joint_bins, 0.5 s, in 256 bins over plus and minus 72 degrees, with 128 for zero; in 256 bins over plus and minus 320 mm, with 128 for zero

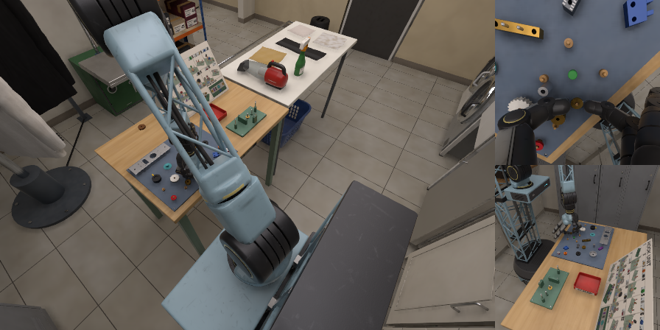R joints 8 38 -13 131 35 15 93, 508 -161 13, 0 0 -100, -82 -57 0, 21, tips 0 -24 158, 30 123 159, 0 21 161, -30 124 157. Torso joints 579. Base. Camera -16 145 863, 36 -47 -81, -80 -60 0

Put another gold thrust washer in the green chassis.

128 128 128 128 128 128 128 0 128 128 128 128 128 128 128 126 127 128 128 128 128 128 128 128
